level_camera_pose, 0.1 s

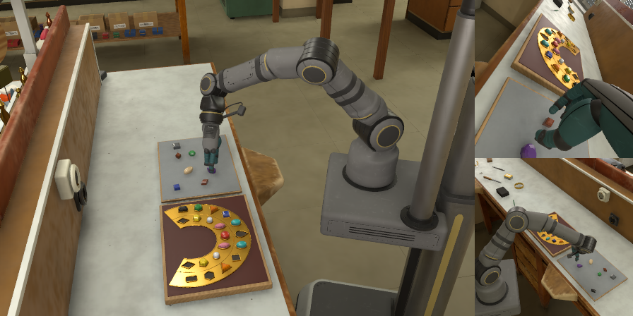R -85 760 1060, 0 100 1, -20 1 -98, 17, tips 12 19 104, 12 60 105, 5 36 62. Base. Camera 808, -1 57 82, 100 3 0
R479690515500600501480501402017t500500500i500500500m500500500 B500500500

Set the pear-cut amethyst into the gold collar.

R477693522500600500474500403017
